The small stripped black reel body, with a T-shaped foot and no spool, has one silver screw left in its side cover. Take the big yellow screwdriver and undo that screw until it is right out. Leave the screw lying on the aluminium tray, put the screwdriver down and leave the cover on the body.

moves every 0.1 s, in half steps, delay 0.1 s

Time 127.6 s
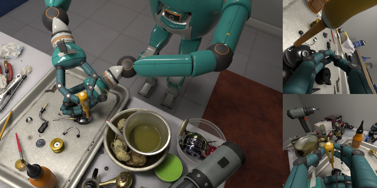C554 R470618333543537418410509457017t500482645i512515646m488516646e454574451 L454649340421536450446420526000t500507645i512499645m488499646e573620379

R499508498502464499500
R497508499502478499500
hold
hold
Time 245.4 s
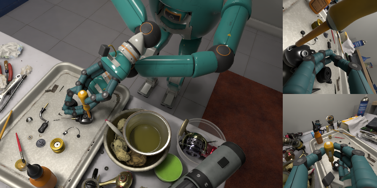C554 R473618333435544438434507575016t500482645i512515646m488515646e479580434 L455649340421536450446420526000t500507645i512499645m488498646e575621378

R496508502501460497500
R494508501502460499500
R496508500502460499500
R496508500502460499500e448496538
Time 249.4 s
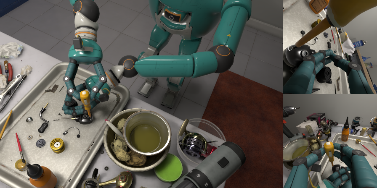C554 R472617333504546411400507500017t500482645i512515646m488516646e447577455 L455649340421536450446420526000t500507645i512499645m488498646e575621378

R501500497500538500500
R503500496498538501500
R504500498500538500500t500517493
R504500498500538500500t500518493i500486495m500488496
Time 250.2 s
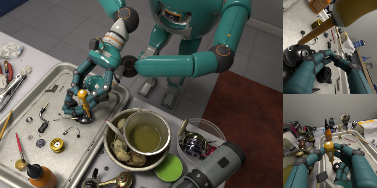C554 R472617333455545423416508553017t500482645i512515646m488516646e461578443 L455649340422536450446420526000t500507645i512499645m488498646e575621378

R504502498500538500500
R503502496501536502500m500489496
R503500496501536502500
R504500495500538500500
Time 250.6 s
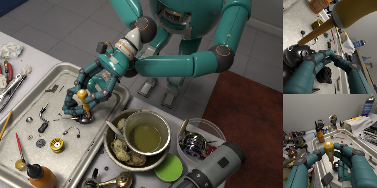C554 R473617333435545439434507575017t500482645i512515646m488516646e475579436 L455649340422536450446420526000t500507645i512499645m488498646e575621378

R505502497500532500500
R504504498500524500500
R500504500498514501500
hold
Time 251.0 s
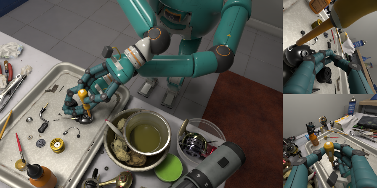C554 R473617333424546454452508587017t500482645i512515646m488516646e489585429 L455649340422536450446420526000t500507645i512499645m488498646e575621378

hold
R499500498
hold
R499502498502500499500
R499504498
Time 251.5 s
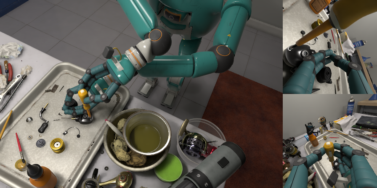C554 R473617333423545454453508588017t500482645i512515646m488516646e490586429 L455649340421536450446420526000t500507645i512499645m488498646e575621378

R499506498502500499500
R499506498
R499508498
hold
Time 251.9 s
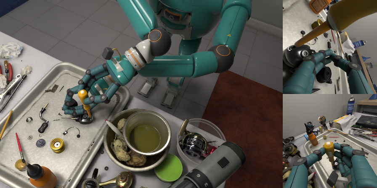C554 R473618333423546455453507588017t500482645i512515646m488516646e490586429 L455649340421536450446420526000t500507645i512499645m488498646e575621378

R499508498t500517493m500488496
Rt500520491i500484493m500486494
Rt500522490i500482493m500484494
Rt500523489i500481492m500483493
hold
R497508499502492499500
R496508500502476499500
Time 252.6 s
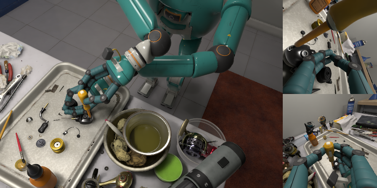C554 R473618333424546454452507587016t500482645i512515646m488516646e490586429 L455649340421536450446420526000t500507645i512499645m488498646e575621378

R495508503502464499500
R495508503502460499500
R496508502501460497500
R496508502501460497500
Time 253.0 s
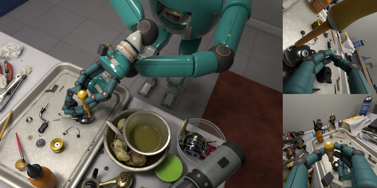C554 R473618333438546436431507572016t500482645i512515646m488516646e476581434 L455649340421536450446420526000t500507645i512499645m488498646e575621378

R494508501502460499500
R494508501502460499500e443488538
R496508500502460499500e449494535
R496508500500460500500
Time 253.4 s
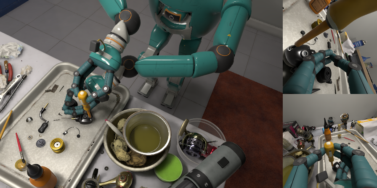C554 R472618333459546421413508549016t500482645i512515646m488516646e462577443 L455649340421536450446420526000t500507645i512499645m488498646e575621378

R496508500500460500500
R496508500502460499500
R496508500503460501500
R496510500503460501500
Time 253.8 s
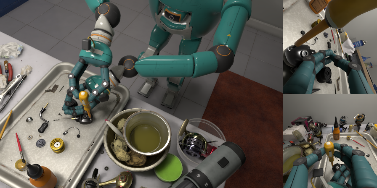C554 R472618333484546412403508522016t500482645i512515646m488516646e452578450 L455649340421536450446420526000t500507645i512499645m488498646e575621378

R496510500502462499500
R495510498502466499500
R495510498502468499500
R496510497502470499500e485520506
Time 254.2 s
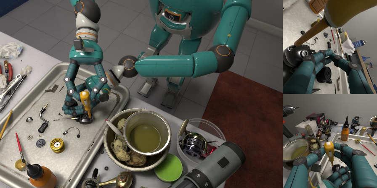C554 R472618333508546412400507495016t500482645i512515646m488516646e447578455 L455649340421536450446420526000t500507645i512499645m488498646e575621378

R496508497500472500500e474550503
R496508497500472500500e470570500 Le500500500
R497508499503468501500e477580495 Le498500501
R497508499503464501500
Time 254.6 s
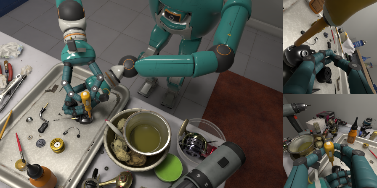C554 R472618333526546415404507474016t500482645i512515646m488516646e443587456 L455649340421536450446420526000t500507645i512499645m488498646e575620378

R498508496500460500500
R498508496500460500500
R501508497500460500500
R501508497500462500500
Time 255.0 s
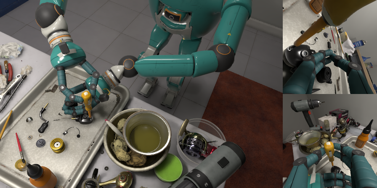C554 R472618333549546426415507448016t500482645i512515646m488516646e444601451 L455649340421536450446420526000t500507645i512499645m488498646e575620378

R501508497501476497500
hold
hold
hold
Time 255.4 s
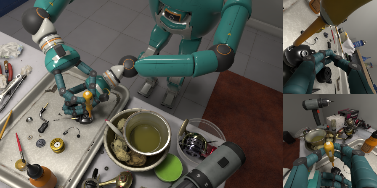C554 R473618333559545434423507437016t500482645i512515646m488516646e450604444 L455649340421536450446420526000t500507645i512499645m488498646e575620378

R500500500
R500496500501502502500
R500494500501514502500
R500494500500530500500t500517493i500485494m500488496
R500498500500536500500t500515494i500486495m500489496
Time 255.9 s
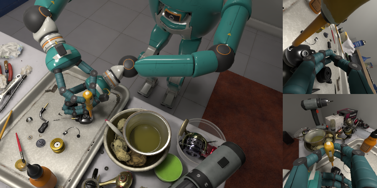C554 R473617333556547431420507440016t500482645i512515646m488516646e448603446 L455649340421536450446420526000t500507645i512499645m488498646e575620378

R501500502500538500500
R501500502500538500500
R501502502499536498500e502430520
R500502500501534497500
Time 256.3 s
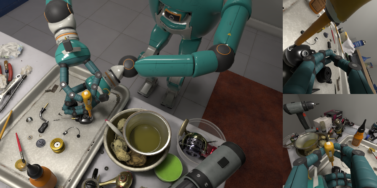C554 R473617333534546418407506465017t500482645i512515646m488516646e442595454 L455649340421536450446420526000t500507645i512499645m488498646e575620378

R498500501502530499500t500517493i500485494m500488496
R500502500502528499500t500521491i500482492m500485494e522450499
R500502500502530499500t500516494i500485494m500488496e516474496
R500502500500534500500i500486494
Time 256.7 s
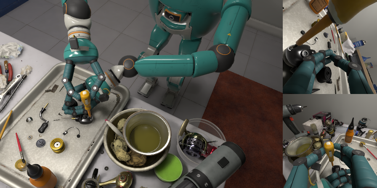C554 R473617333515546413401507487017t500482645i512515646m488516646e446580456 L455649340422536450446420526000t500507645i512499645m488498646e575620378

R502500499500536500500
R503500496500538500500m500489496
R501500497500538500500
R502500499500538500500
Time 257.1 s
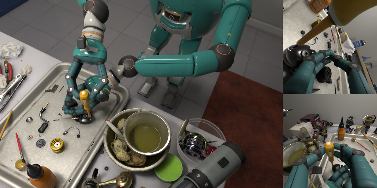C554 R472617333491546412401507513017t500482645i512515646m488516646e449579453 L455649340421536450446420526000t500507645i512499645m488498646e575620378

R502500499500538500500
R504500498500538500500t500517493i500485494m500488495
R504502498500538500500t500516494i500486495m500489496
R504502498498538501500
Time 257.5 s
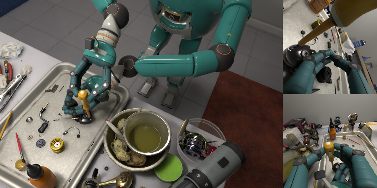C554 R472617333467546418409508541017t500482645i512515646m488516646e457578446 L455649340422536450446420526000t500507645i512499645m488498646e575620378

R503502496500538500500t500516493e560496465
R503500496501538502500i500486494
R504500498501538502500t500517493i500485494m500488496
R504502498500538500500t500516493i500486494m500489496
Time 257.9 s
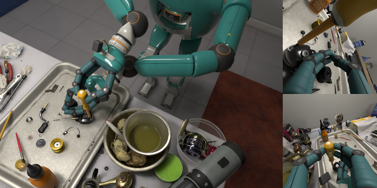C554 R472617333445546430424508565017t500482645i512515646m488516646e469578438 L455649340422536450446420526000t500507645i512499645m488498646e575620378

R503502496500538500500
R504502495500536500500
R504504498500528500500t500517493i500485494m500488495
R502504499500518500500t500516494i500486495m500489496
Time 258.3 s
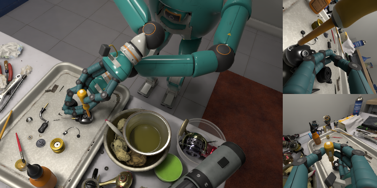C554 R473617333428546449446508584017t500482645i512515646m488516646e485583431 L455649340422536450446420526000t500507645i512499645m488498646e575620378

hold
Ri500486494
R499500498
hold
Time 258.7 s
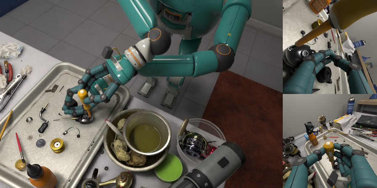C554 R473617333424547455453508588017t500482645i512515646m488516646e490586429 L455649340422536450446420526000t500507645i512499645m488498646e575620378

hold
R499504498
R499506498
R499506498 Li500498500
R499506498
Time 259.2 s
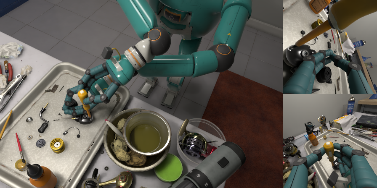C554 R473618333424546455452508588017t500482645i512515646m488516646e490586429 L455649340421536450446420526000t500507645i512499645m488498646e575620378

R499508498
hold
Rt500519492i500484493m500487495
Rt500521490i500482492m500485494
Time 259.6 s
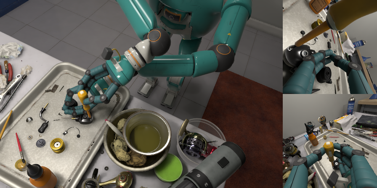C554 R473618333424546454452508588017t500482645i512515646m488516646e490586429 L455649340421536450446420526000t500507645i512499645m488498646e575620378

Rt500523489i500481491m500483493
hold
R499508498502498499500
R497508499502484499500
R496508502500470500500
R495508503500462500500
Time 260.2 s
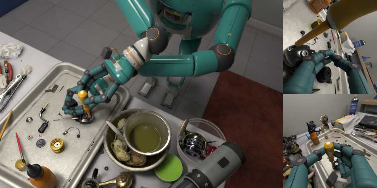C554 R473618333428546449446508584016t500482645i512515646m488516646e487585430 L455649340421536450446420527000t500507645i512499645m488498646e575620378

R494508501502460499500
R496508500502460499500
R496508502502460499500
R496508502502460499500 Lt500498499
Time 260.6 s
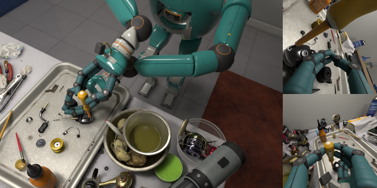C554 R473618333445545430424508564016t500482645i512515646m488516646e471579437 L455649340421536450446420527000t500507645i512499645m488498646e575620378

R496508500502460499500
R496508500502460499500
R496508500502460499500
R496508500502460499500
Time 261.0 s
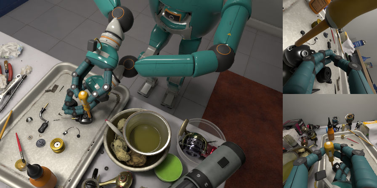C554 R472618333468545417408507539016t500482645i512515646m488516646e458578445 L455649340421536450446420527000t500507644i512499645m488498646e575620378

R495508498502460499500
R495508498502460499500e470500528
R496510500502460499500
R497510499502462499500
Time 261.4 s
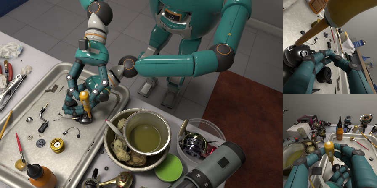C554 R472618333494546411401507511016t500482645i512515646m488516646e449579452 L455649340421536450446420527000t500507644i512499645m488498646e575620378

R497510499502466499500
R495508498502468499500e489508508
R496508497502472499500e480536502
R498508496500472500500e470568500
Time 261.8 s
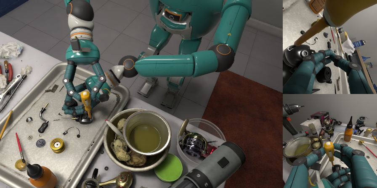C554 R472618333516546413401508486016t500482645i512515645m488516646e446579456 L455649340421536450446420527000t500507644i512499645m488498646e575620378

R496508497500468500500e470586496
R495508498502464499500e485586485
R498508496502462499500
R499508498500460500500
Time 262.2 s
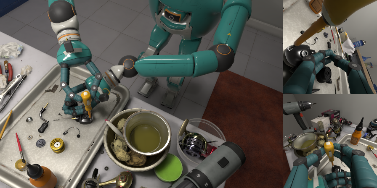C554 R472618333536547419407508463016t500482645i512515645m488516646e442595454 L455649340421536450446420527000t500507644i512499645m488498646e575620378

R501508497500460500500
R500508496500460500500
R501508497500470500500
hold
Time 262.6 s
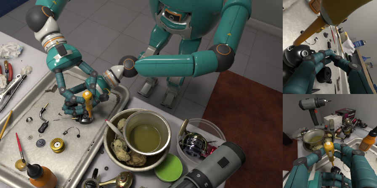C554 R473618333557546432422507438016t500482645i512515645m488516646e448603446 L455649340421536450446420526000t500507644i512499645m488498646e575620378

hold
R499506498502500499500
hold
hold
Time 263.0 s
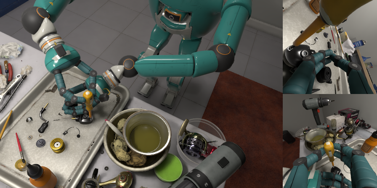C554 R473618333559546434423507436016t500482645i512515645m488516646e450604444 L455649340421536450446420526000t500507644i512499645m488498646e575620378

R502502499
R501496497
R499494498500512500500
R499494498500526500500t500519491i500484493m500487495 Lt500499499
R496498502500536500500t500516494i500487495m500489497
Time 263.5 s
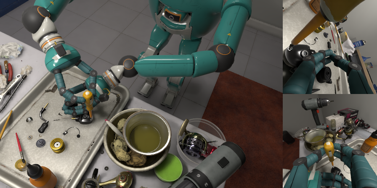C554 R473617333557547432421507439016t500482645i512515645m488516646e449603445 L455649340421536450446420526000t500507644i512499645m488498646e575620378

R501500502500538500500
R501500502500538500500i500486495m500489496 Lt500498500
R500500500500536500500
R501500502499534498500e508426514
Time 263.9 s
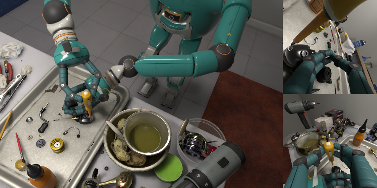C554 R472617333536547419407507463017t500482645i512515646m488516646e442596454 L455649340421536450446420526000t500508644i512499645m488498646e575620378

R501502502501532497500
R500500500502532499500t500518492i500485494m500487495e526434502
R500504500502532499500t500519491i500484493e521464493
R500502500500532500500t500519492
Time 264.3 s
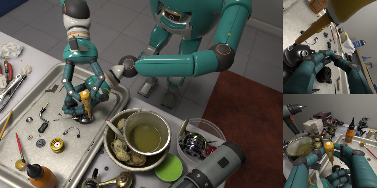C554 R472617333515546413401507487017t500482645i512515646m488516646e445581456 L455649340421536450446420526000t500507645i512499645m488498646e575620378

R500502500500536500500t500516494i500486495m500489496
R504498498500538500500
R501498497500538500500i500486494
R501498497500538500500t500516493
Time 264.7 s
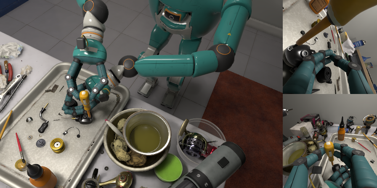C554 R472617333492547412401507513017t500482645i512515646m488516646e449579453 L455649340421536450446420526000t500507645i512499645m488498646e575620378

R502500499500538500500
R504502498500538500500
R504502498500538500500
R504500498500538500500
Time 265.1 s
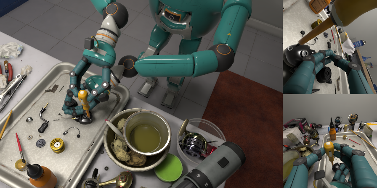C554 R472617333468546418409507540017t500482645i512515646m488516646e456579446 L455649340421536450446420526000t500507645i512499645m488498646e575620378

R504500498500538500500
R503502496500538500500
R503502496500538500500
R504502495501538502500
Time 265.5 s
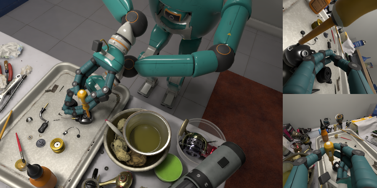C554 R472617333446547430424508564017t500482645i512515646m488516646e468580438 L455649340421536450446420526000t500507645i512499645m488498646e575620378

R505502497501538502500 Lt500499499
R504502498500536500500t500517493i500485494m500488495
R501502497500528500500t500516493i500486494m500489495
R501504497500520500500
